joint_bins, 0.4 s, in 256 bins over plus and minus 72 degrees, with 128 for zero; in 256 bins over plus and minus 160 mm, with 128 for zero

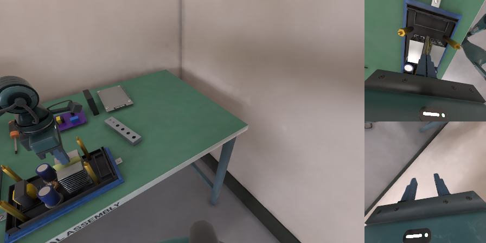R joints 112 106 -78 134 -84 96 -75, 305 -412 1070, 41 -1 -91, 89 22 40, 43. L joints 72 81 -74 118 -93 90 -12, 369 366 912, 1 0 -100, -76 -65 0, 1. Torso joints 362. Base. Head 6 41. Camera 113 8 1299, 76 8 -65, 10 -99 0

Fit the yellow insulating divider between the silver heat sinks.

128 128 128 128 128 128 128 101 128 128 128 129 128 128 128 25 128 128 128 128 128 128
